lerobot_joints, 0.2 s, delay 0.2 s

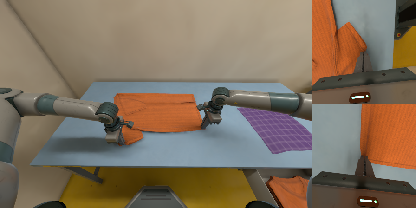R joints 85 57 -101 119 -101 78 -27, 507 -305 835, 0 0 -100, 100 1 0, 4. L joints 84 46 -104 137 73 -81 3, 404 194 835, 0 0 -100, -100 0 0, 2. Torso joints 687. Base. Head 0 45. Camera 136 0 1414, 71 0 -71, 0 -100 0
{"right_j1.pos": 84.8, "right_j2.pos": 57.2, "right_j3.pos": -101.3, "right_j4.pos": 119.1, "right_j5.pos": -100.6, "right_j6.pos": 77.8, "right_j7.pos": -27.1, "right_grip.pos": 3, "left_j1.pos": 83.6, "left_j2.pos": 46.0, "left_j3.pos": -104.2, "left_j4.pos": 136.9, "left_j5.pos": 73.2, "left_j6.pos": -80.8, "left_j7.pos": 3.0, "left_grip.pos": 2, "t1.pos": 686.9, "forward.pos": 0.0, "left.pos": 0.0, "turn_left.pos": 0.0, "pan.pos": 0.0, "tilt.pos": 44.9}

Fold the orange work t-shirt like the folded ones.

{"right_j1.pos": 84.6, "right_j2.pos": 57.2, "right_j3.pos": -101.4, "right_j4.pos": 118.9, "right_j5.pos": -100.4, "right_j6.pos": 77.8, "right_j7.pos": -27.3, "right_grip.pos": 5, "left_j1.pos": 83.5, "left_j2.pos": 46.1, "left_j3.pos": -104.2, "left_j4.pos": 136.8, "left_j5.pos": 73.1, "left_j6.pos": -80.6, "left_j7.pos": 2.8, "left_grip.pos": 4, "t1.pos": 686.5, "forward.pos": 0.2, "left.pos": 0.0, "turn_left.pos": 0.0, "pan.pos": -0.1, "tilt.pos": 44.9}
